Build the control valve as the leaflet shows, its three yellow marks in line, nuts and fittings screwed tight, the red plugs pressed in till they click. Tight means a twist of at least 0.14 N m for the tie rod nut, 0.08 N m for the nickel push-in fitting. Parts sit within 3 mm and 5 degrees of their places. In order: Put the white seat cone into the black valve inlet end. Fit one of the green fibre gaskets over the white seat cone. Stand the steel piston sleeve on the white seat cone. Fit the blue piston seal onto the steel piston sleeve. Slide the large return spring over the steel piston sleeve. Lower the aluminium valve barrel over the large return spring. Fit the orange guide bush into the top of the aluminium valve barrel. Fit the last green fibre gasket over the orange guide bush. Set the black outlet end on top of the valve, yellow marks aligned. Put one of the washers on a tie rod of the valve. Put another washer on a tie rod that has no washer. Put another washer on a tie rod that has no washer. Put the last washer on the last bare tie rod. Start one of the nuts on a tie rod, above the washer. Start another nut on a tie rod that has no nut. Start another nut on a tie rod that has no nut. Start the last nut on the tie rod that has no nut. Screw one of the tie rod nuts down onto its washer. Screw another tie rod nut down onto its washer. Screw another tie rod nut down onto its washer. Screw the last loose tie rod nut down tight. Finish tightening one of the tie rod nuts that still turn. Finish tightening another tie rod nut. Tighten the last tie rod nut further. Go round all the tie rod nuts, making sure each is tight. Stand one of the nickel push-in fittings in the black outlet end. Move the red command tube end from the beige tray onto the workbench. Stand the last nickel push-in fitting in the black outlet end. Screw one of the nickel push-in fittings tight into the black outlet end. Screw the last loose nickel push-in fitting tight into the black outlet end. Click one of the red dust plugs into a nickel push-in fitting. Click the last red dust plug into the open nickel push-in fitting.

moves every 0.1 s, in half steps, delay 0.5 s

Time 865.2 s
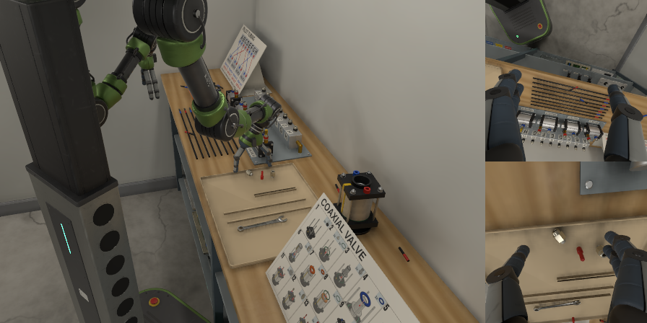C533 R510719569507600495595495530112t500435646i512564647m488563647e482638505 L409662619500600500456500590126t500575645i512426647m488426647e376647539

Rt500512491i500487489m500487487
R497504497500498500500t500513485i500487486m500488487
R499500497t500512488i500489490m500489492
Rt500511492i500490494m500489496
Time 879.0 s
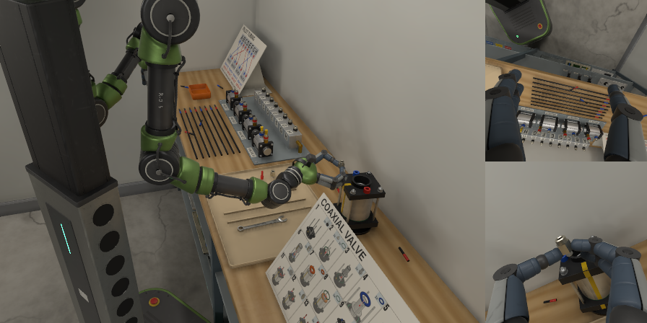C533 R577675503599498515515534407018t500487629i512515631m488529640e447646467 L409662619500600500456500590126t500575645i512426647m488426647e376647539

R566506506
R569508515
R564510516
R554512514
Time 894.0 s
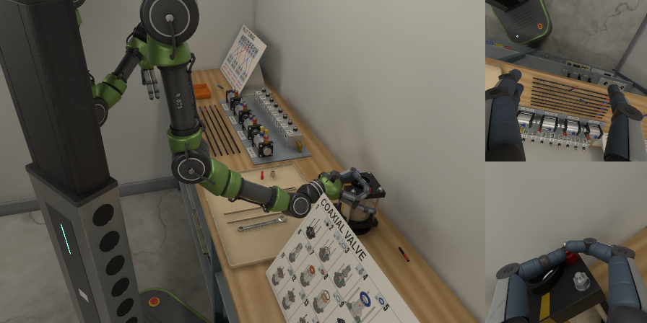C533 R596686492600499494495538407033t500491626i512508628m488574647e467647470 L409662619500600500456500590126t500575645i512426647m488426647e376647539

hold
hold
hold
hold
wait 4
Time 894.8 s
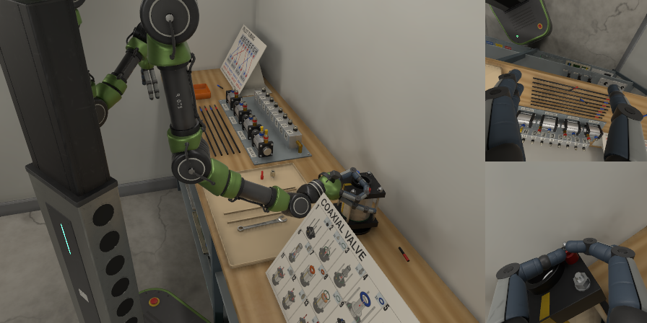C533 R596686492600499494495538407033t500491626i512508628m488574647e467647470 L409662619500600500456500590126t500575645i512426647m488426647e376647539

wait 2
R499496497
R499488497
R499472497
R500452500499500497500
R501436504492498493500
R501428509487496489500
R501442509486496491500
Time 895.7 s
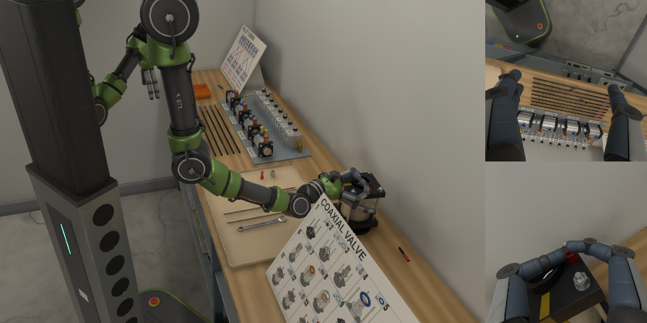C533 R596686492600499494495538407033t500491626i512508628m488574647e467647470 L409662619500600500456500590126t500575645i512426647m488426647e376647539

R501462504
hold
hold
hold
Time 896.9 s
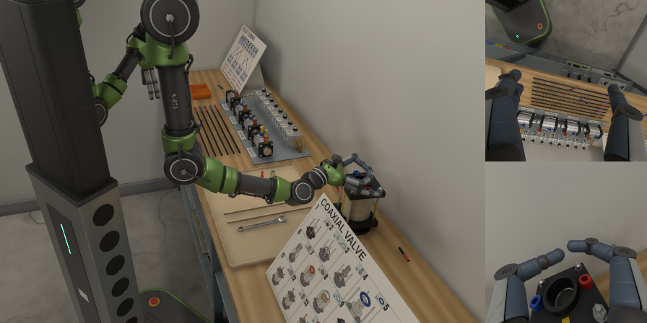C533 R596672494600492497500528404039t500485628i512513629m488569647e462647469 L409662619500600500456500590126t500575645i512426647m488426647e376647539

R498450535460492469500m500488497
R497456535461492472500m500488492
R495462532463492472500m500487486
R493466532464492475500m500489487
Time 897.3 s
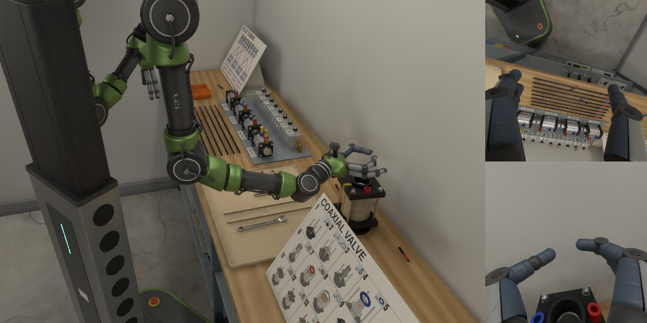C533 R597661500597475506507502400044t500477630i512522631m488555647e464647469 L409662619500600500456500590126t500575645i512426647m488426647e376647539

R494468530466492476500m500490491
R492470529468492476500m500490496
R493472527468492476500t500502499i500499500m500502501
R493476527470492477500t500505498i500497499m500501500
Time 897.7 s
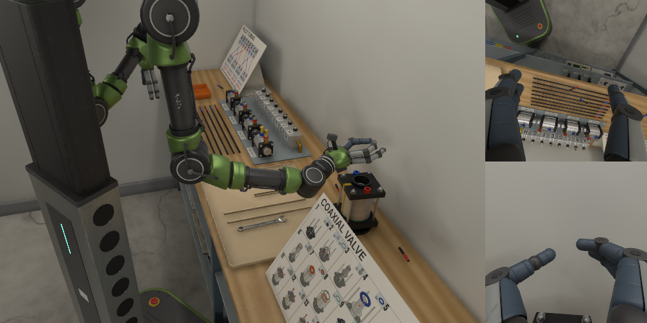C533 R597654506591462517510479403037t500477630i512522631m488539642e466647470 L409662619500600500456500590126t500575645i512426647m488426647e376647539

R491480526470492477500t500501500i500499500m500499500
R491482526471492480500t500498501i500501500m500493499
R492484525471492480500t500497501
R492484523473492480500
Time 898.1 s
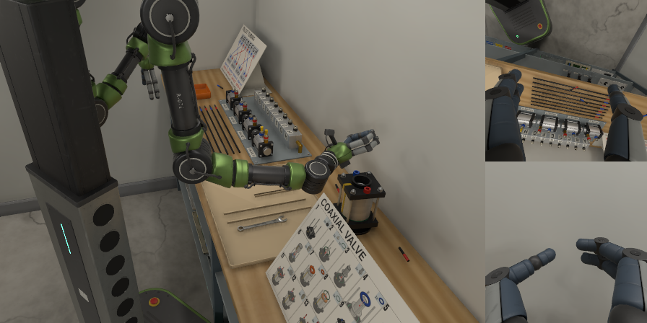C533 R597649511585455528510461408030t500477630i512522631m488526631e467647470 L409662619500600500456500590126t500575645i512426647m488426647e376647539

R492486523474492478500
R490488522474494478500
R490490522473494480500
R490492522473492480500
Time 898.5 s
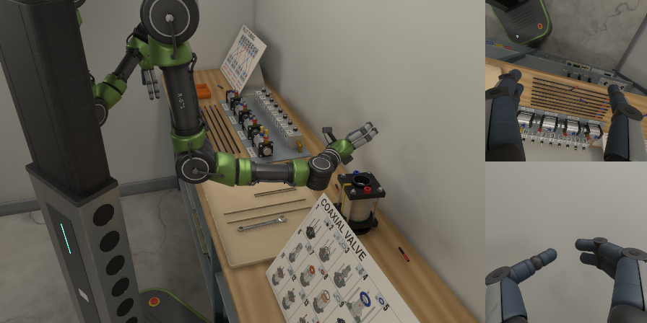C533 R595646516578451539508446416028t500478629i512521630m488525631e469647470 L409662619500600500456500590126t500575645i512426647m488426647e376647539

R490492522473492480500
R491494520473492480500
R489496520473492480500
R489496520471492480500
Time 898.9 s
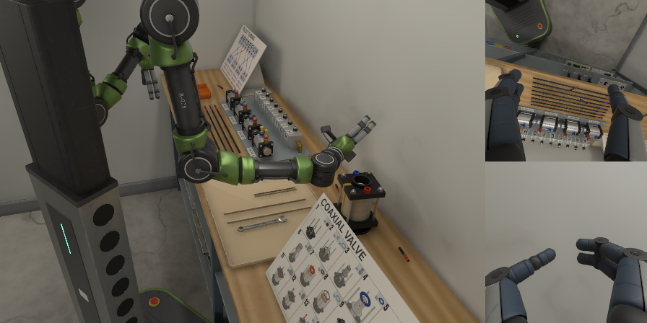C533 R594644520570449549504434425028t500477630i512522630m488522631e471647470 L409662619500600500456500590126t500575645i512426647m488426647e376647539

R489498520471492480500
R490500518471492480500
R490502518471490480500
R490504518469490479500
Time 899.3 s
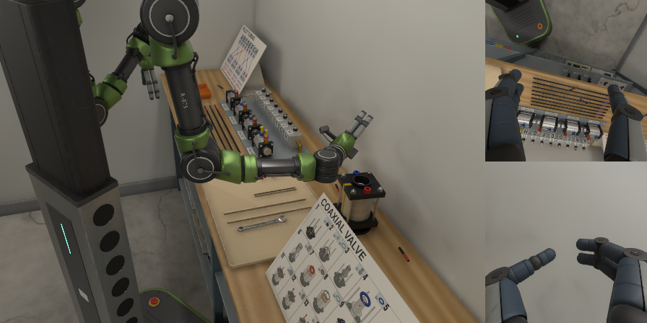C533 R593643523563450559499423436028t500477630i512522630m488522631e472647470 L409662619500600500456500590126t500575645i512426647m488426647e376647539

R490506516470490477500
R491508514468490476500
R491510514467490478500
R492514512465488478500
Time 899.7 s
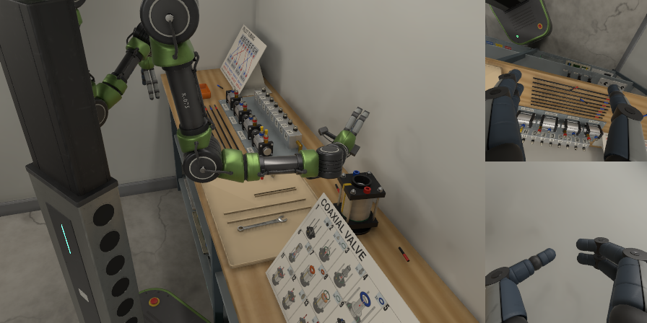C533 R592643526556452568493416447028t500477630i512522630m488522631e474646470 L409662619500600500456500590126t500575645i512426647m488426647e376647539

R492516512464488477500
R491518508462486474500
R492522506460486474500
R493524502458486473500
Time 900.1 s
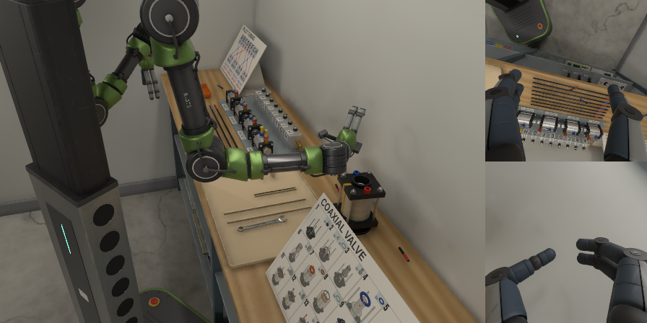C533 R590645530545459579484409462028t500477630i512522630m488522631e476646471 L409662619500600500456500590126t500575645i512426647m488426647e376647539

R494530500454484474500
R496534494450484472500
R498538489446482471500
R500542481442480472500
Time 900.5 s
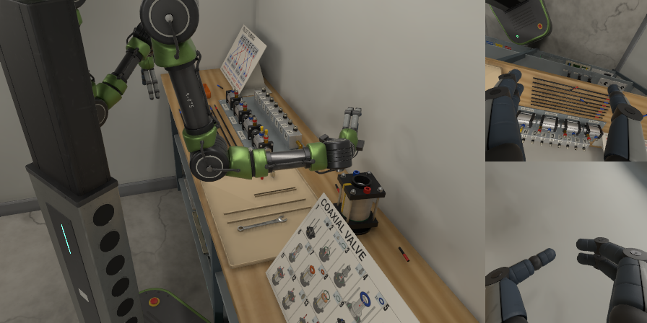C533 R589648532535470589474406479028t500477630i512522630m488522631e478646471 L409662619500600500456500590126t500575645i512426647m488426647e376647539

R501544473440478471500
R504548463436478472500
R507550454434478471500
R511550443431476472500
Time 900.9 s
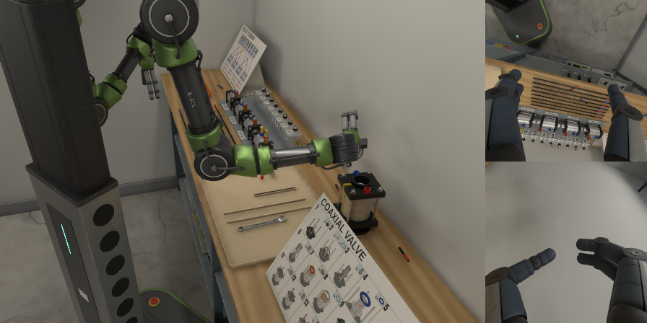C533 R588653532524489596462408499028t500477630i512522630m488522631e481645471 L409662619500600500456500590126t500575645i512426647m488426647e376647539

R511550430428476475500
R515546419426476477500
R517542407422476480500
R519536395422478482500
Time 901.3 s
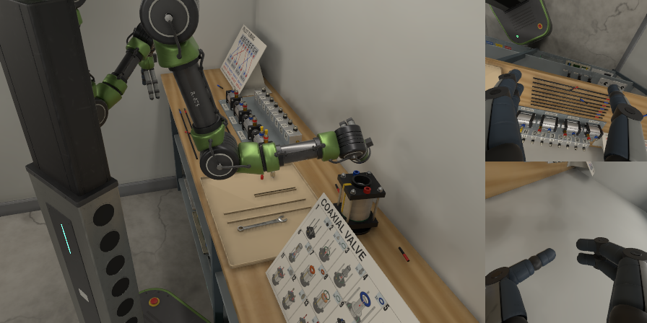C533 R588661528514517598447418522028t500477630i512522630m488522631e485644471 L409662619500600500456500590126t500575645i512426647m488426647e376647539

R521528384420478485500
R519516376419480489500
R518506369420482492500
R514494365422486494500
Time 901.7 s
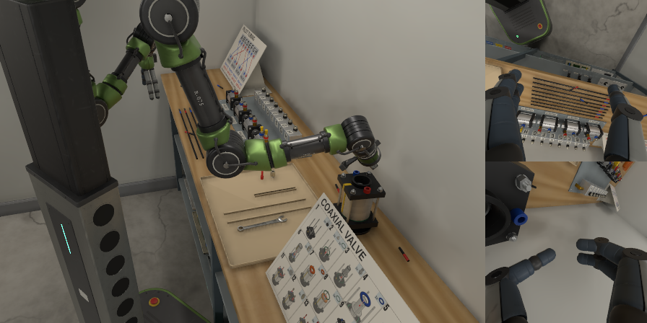C533 R590670517507551586433439541028t500477630i512522630m488522631e489643471 L409662619500600500456500590126t500575645i512426647m488426647e376647539

R511488364422488499500
R509480368426490500500
R506478377434492503500
R501494399446496503500
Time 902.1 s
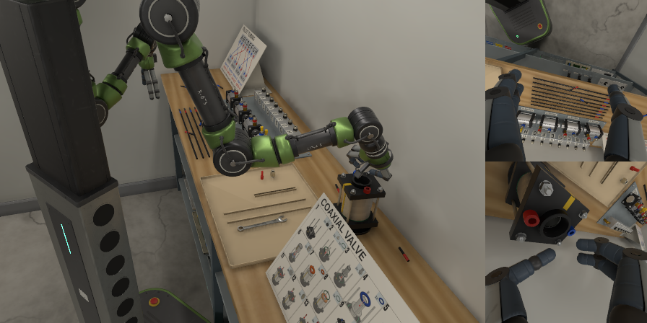C533 R594675499503581558423465553028t500477630i512522630m488522631e493642471 L409662619500600500456500590126t500575645i512426647m488426647e376647539

R500518426461498503500
R498546457476498502500
R497564478
R496562492
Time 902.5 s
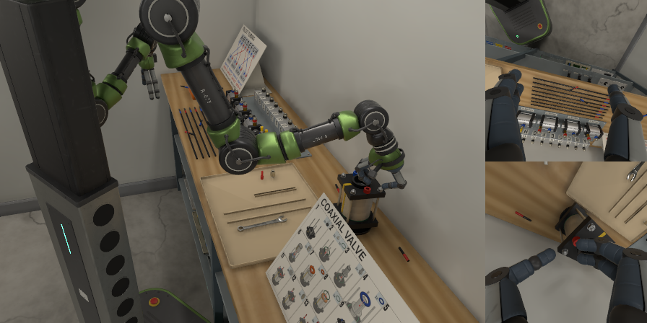C533 R596675480502596526419486557028t500477630i512522630m488522631e497640471 L409662619500600500456500590126t500575645i512426647m488426647e376647539

R497550497
R496530499
hold
hold
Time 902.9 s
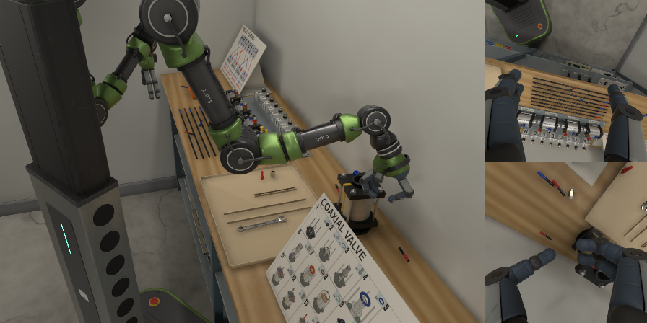C533 R596676466500600502418499557028t500477630i512522630m488522631e498640471 L409662619500600500456500590126t500575645i512426647m488426647e376647539

hold
hold
hold
hold
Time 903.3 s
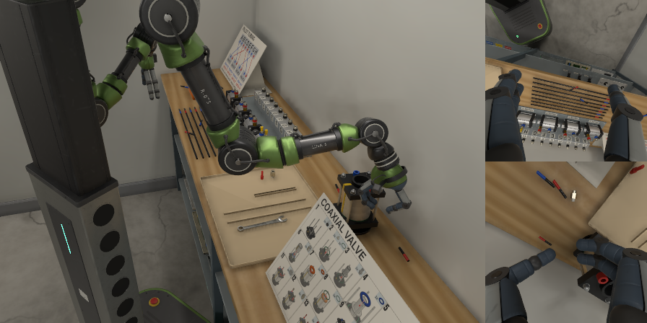C533 R596685465500600500418500557028t500477630i512522630m488522631e496640471 L409662619500600500456500590126t500575645i512426647m488426647e376647539

hold
hold
R496498501
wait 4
R498504499e502506501 L498508499e502508501
R498514499e502516501 L498518499e502518501
R498520499e502524501 L496524499e502524501
R498516499
hold
hold
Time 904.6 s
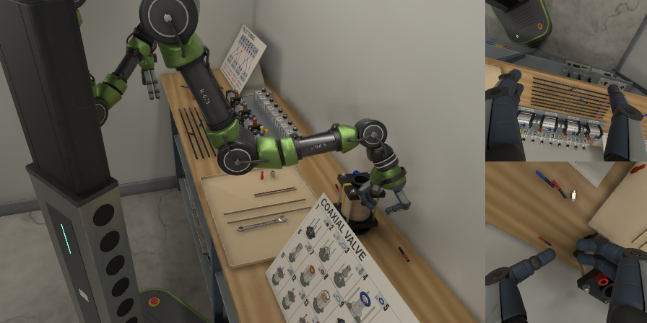C533 R596686465500600500418500557028t500477630i512522630m488522631e496641471 L409662619500600500456500590126t500575645i512426647m488426647e376647539

hold
R495504496500512500500t500503500i500497500m500496500
R492512493499526497500t500503499i500498500m500498499
R487522487499552497500t500509496i500494498m500494498
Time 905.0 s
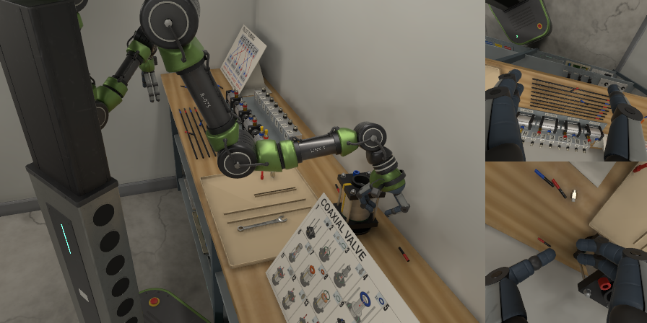C533 R596688465500600500418500557028t500477630i512522630m488522631e496643471 L409665619500600500456500590126t500575645i512426647m488426647e376650539

R485534482501574496500t500501500i500499500m500499500
R482540477502592494500t500507497i500495498m500494498
R481544475502600494500t500499502i500499501m500499501 L498500499
R480546472502604494500t500504499i500497499m500497499
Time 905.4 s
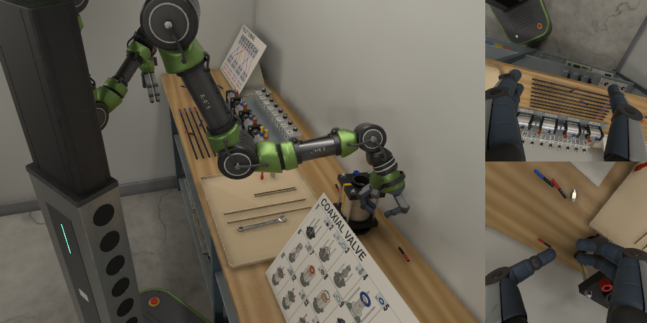C533 R596689465500600500419500559026t500478629i512521630m488521631e496644471 L409665619500600500456500590126t500575645i512426647m488426647e376650539

R480546472502606494500t500497502i500501501m500501501
R481546470504608495500m500501501
R481546470504608495500i500501501
R481546470506606496500t500499501
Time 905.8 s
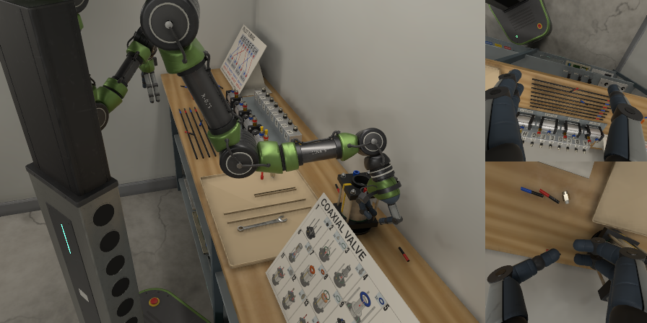C533 R594694463502600501447500585016t500484627i512517629m488516629e497643471 L409665619500600500456500590126t500575645i512426647m488426647e376650539

R480546472506606496500
R480546472508606496500
R480546472508606494500
R478546471510606495500
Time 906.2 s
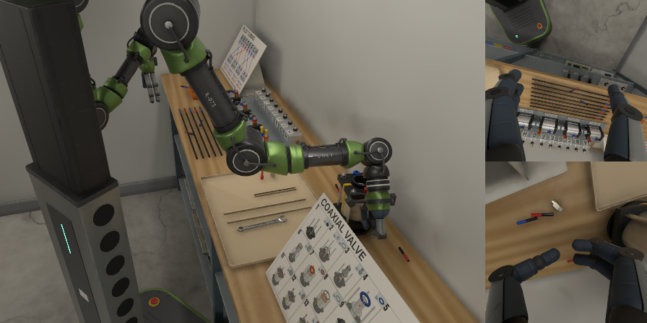C533 R592702458505600501501499600017t500482629i512517630m488516630e502641471 L409665619500600500456500590126t500575645i512426647m488426647e376650539

R478546471510608495500
R478546471512606496500
R480544472512602496500
R481542476511586498500
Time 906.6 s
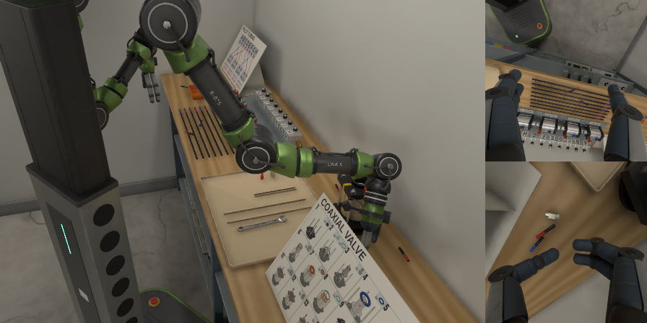C533 R589709454508600501554495584018t500482630i512517630m488517631e508638469 L409665619500600500456500590126t500575645i512426647m488426647e376650539

R485538482509568499500
R489530488505542498500
R494522494503522499500
hold
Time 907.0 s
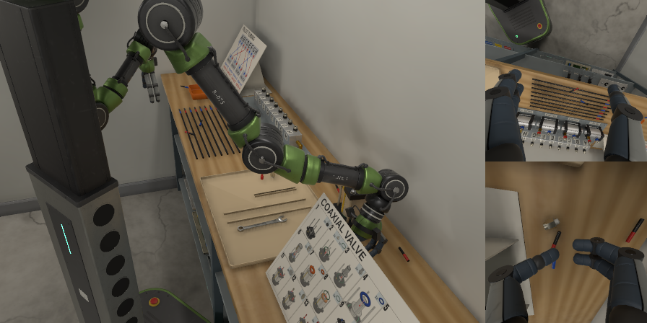C533 R586717450512599501590489541018t500482630i512517630m488517631e513635465 L409665619500600500456500590126t500575645i512426647m488426647e376650539

R498504499
hold
hold
hold
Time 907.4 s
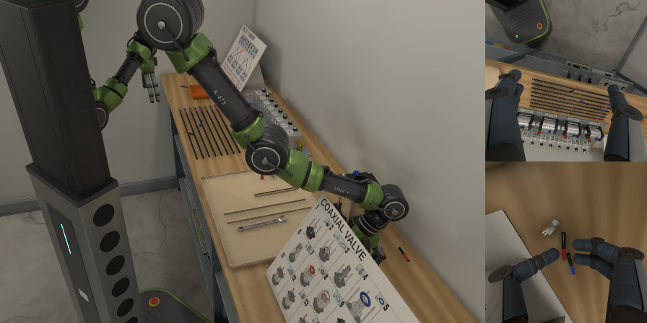C533 R584723447513599501599487507018t500482630i512517630m488517631e515633461 L409665619500600500456500590126t500575645i512426647m488426647e376650539

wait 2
R496502501500502500500
R496508501500504500500
R496516501501506498500
R496522499501506498500
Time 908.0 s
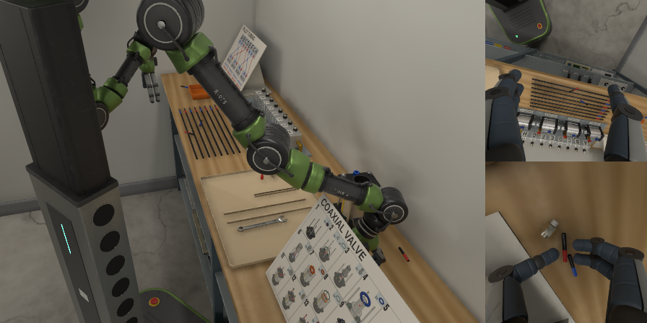C533 R585724447513599501599487505018t500482630i512517630m488517631e516633460 L409665619500600500456500590126t500575645i512426647m488426647e376650539

R496524499
R496524499500504500500
R496518499
R498512499
R498508499
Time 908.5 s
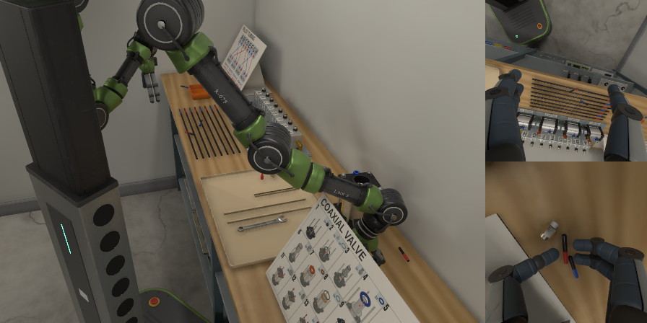C533 R585726447514599500599486503018t500482630i512517630m488517631e517632460 L409665619500600500456500590126t500575645i512426647m488426647e376650539

hold
hold
hold
hold
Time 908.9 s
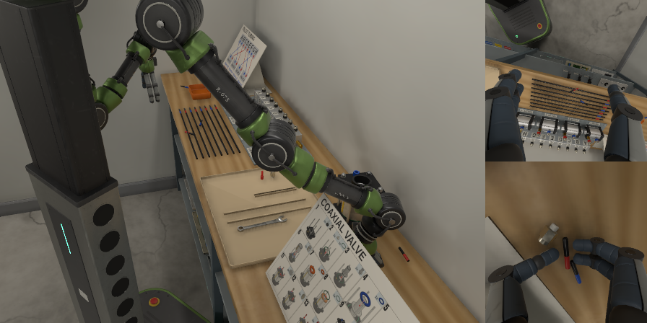C533 R584729447514599500599486501018t500482630i512517630m488517631e519630459 L409665619500600500456500590126t500575645i512426647m488426647e376650539

Rt500505500i500495500m500495500
hold
Rt500505500i500495500m500495500
Rt500505500i500495500m500495500
Rt500505500i500495500m500495500
Rt500505500i500495500m500495500
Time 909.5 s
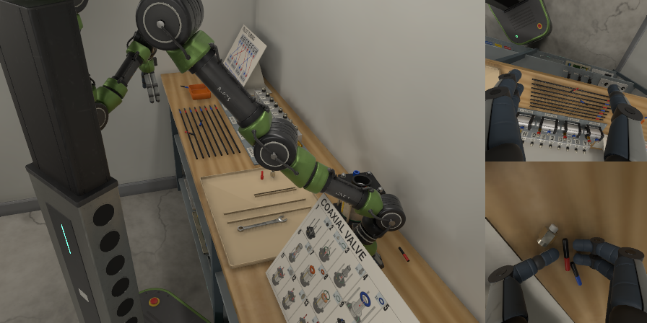C533 R585730447514599500599486501018t500482630i512517630m488517631e520629459 L409665619500600500456500590126t500575645i512426647m488426647e376650539

Rt500505500i500495500m500495500
Rt500501500i500499500m500499500
R496502499t500502498i500499498m500498498
Rt500502497i500498497m500497497
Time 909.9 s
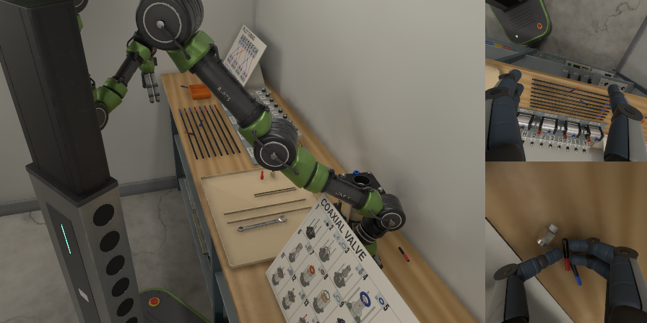C533 R585730447514599500599486501007t500488630i512512630m488511631e520629459 L409665619500600500456500590126t500575645i512426647m488426647e376650539

Ri500498498
Rt500503499i500497499m500496498
hold
hold
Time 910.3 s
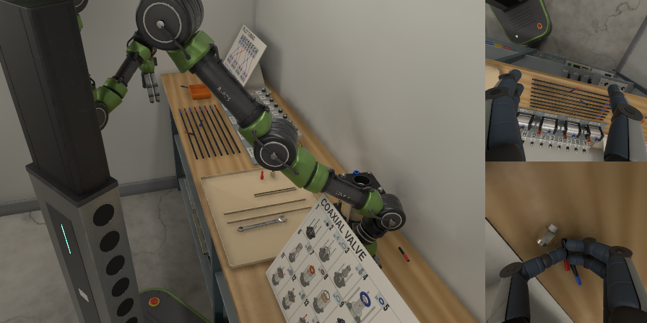C533 R585730447514599500599486501000t500492630i512508631m488508632e520629459 L409665619500600500456500590126t500575645i512426647m488426647e376650539

R498498499
R496496499
R496494499
R496490499
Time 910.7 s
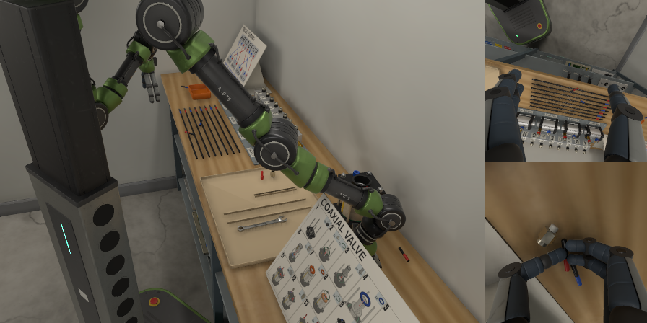C533 R585730447514599500599486501000t500492629i512508630m488508631e521629459 L409665619500600500456500590126t500575645i512426647m488426647e376650539

R496486501
R495482502
R494478506
R493478508
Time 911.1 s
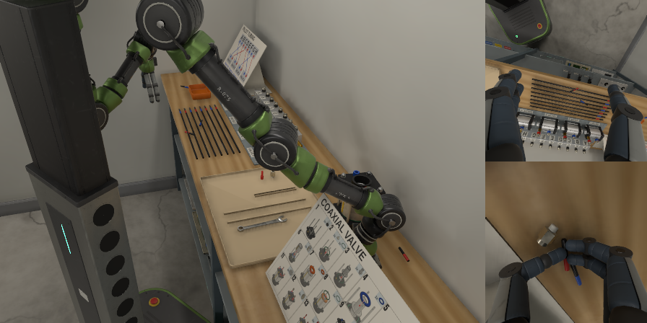C533 R585730447514599500599486501000t500492629i512508630m488508631e520629459 L409665619500600500456500590126t500575645i512426647m488426647e376650539

R495478509
R496482507
R496488505 L497500501
hold
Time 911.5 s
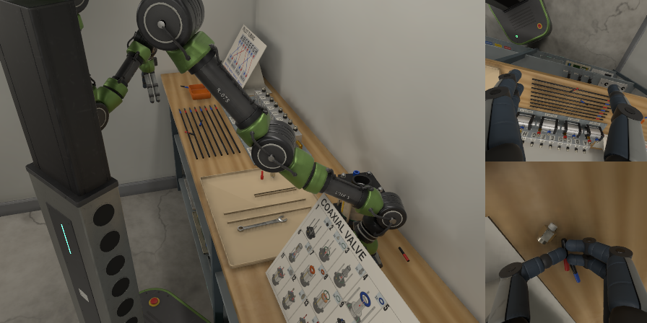C533 R585728447514599500599486501000t500492629i512508630m488508631e518631460 L409665619500600500456500590126t500575645i512426647m488426647e376650539

hold
hold
hold
R499484504
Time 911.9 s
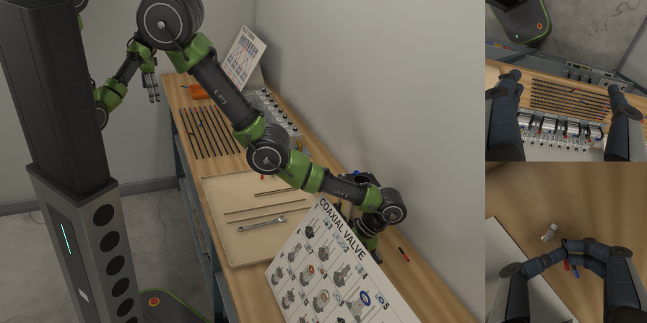C533 R584725448514599500599486501000t500492629i512508630m488508631e516633461 L409665619500600500456500590126t500575645i512426647m488426647e376650539

R499470508499500497500
R500450523498502482500
R502438539496506467500
R501424558497508454500
R501412577499510449500
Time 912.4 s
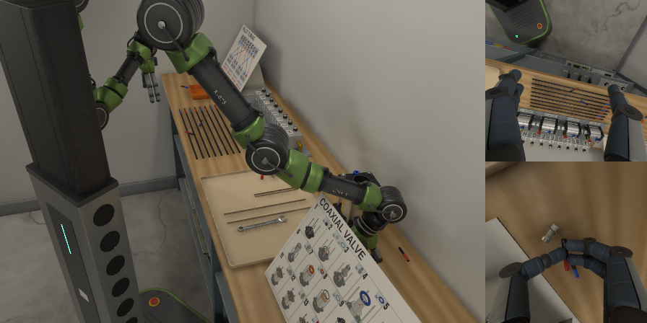C533 R584724449514599500599486501000t500492629i512508630m488508631e515633461 L409665619500600500456500590126t500575645i512426647m488426647e376650539

R497408594504514453500
R486420603509522463500
R464440604516534478500
R435470603523546493500
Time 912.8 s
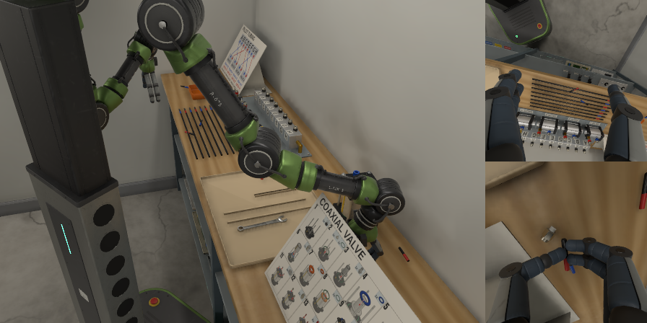C533 R585719451520598499598480500000t500492630i512508630m488508631e508638463 L410665619500600500456500590126t500575645i512426647m488426647e376650539

R411494594528556503500
R392514586532564511500
R386532573531570515500
R391556564530572519500
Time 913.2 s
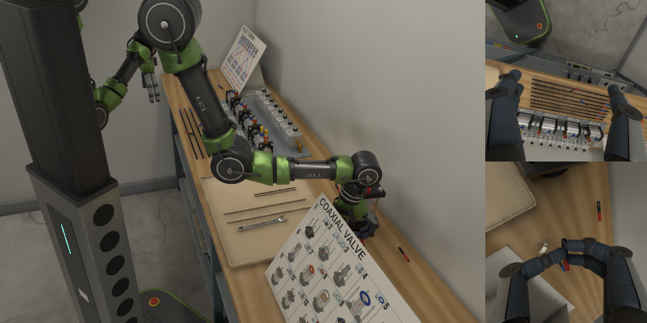C533 R586707462541591497591459495000t500492630i512508630m488508631e491645468 L409665619500600500456500590126t500575645i512426647m488426647e376650539

R401578555523572525500
R416598547515570537500
R429602539508564545500
R450596529500550542500
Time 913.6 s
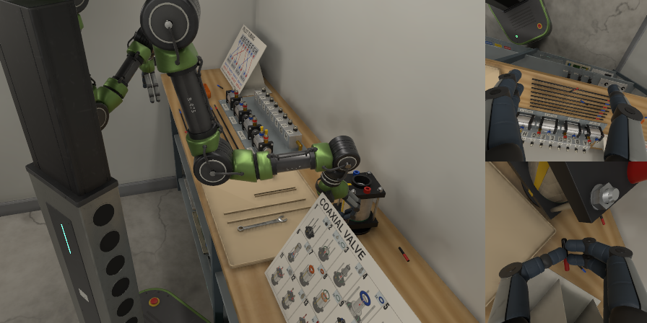C533 R577702477545589496584456469000t500492630i512508630m488508631e479649470 L410665619500600500456500590126t500575645i512426647m488426647e376650539

R466578518497534533500
R480554510497518520500
R489532502
hold
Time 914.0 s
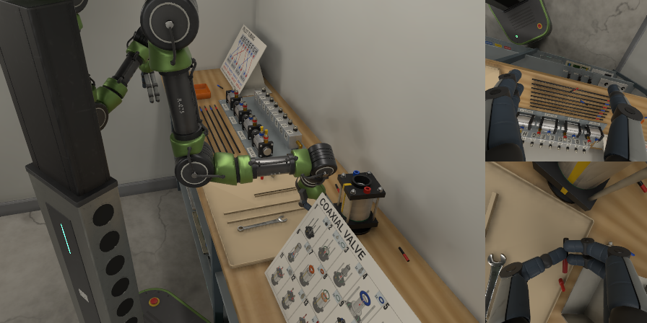C533 R559713488531595493567473431000t500492630i512505629m488508631e468650470 L409665619500600500456500590126t500575645i512426647m488426647e376650539

hold
hold
hold
hold
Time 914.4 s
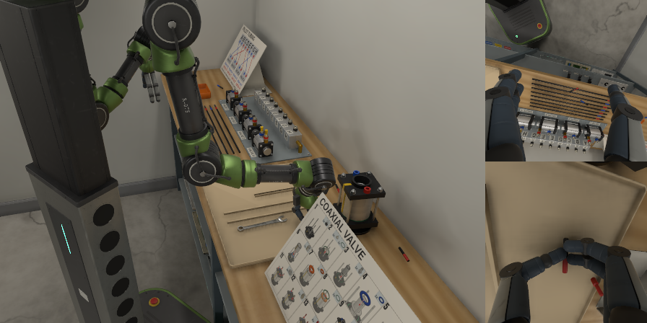C533 R552727492509599488553485417000t500492630i512505629m488508631e473650471 L410665619500600500456500590126t500575645i512426647m488426647e376650539

Rt500501499m500499499
Rt500499500i500501500m500501500
Rt500498500i500502500m500502500
R498500499t500496500i500504500m500504500
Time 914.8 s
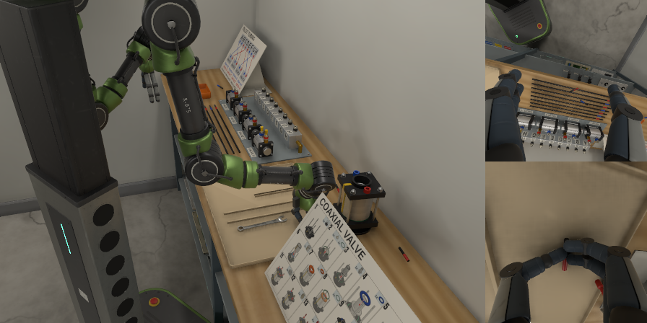C533 R552729492508599488553486416000t500492629i512505629m488507630e474649471 L409665619500600500456500590126t500575645i512426647m488426647e376650539

Rt500495500i500505500m500505500
Rt500490500i500513501m500510500
Rt500488500i500517501m500511500
Ri500516501
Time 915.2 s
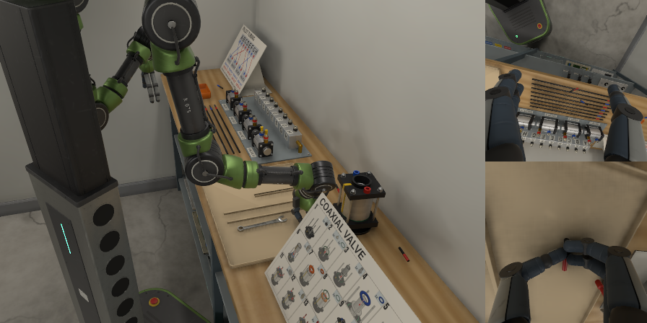C533 R552729492507599488553486416000t500492629i512505629m488507630e474649471 L409665619500600500456500590126t500575645i512426647m488426647e376650539

Ri500508501
Ri500501501
Ri500498500
Ri500497500
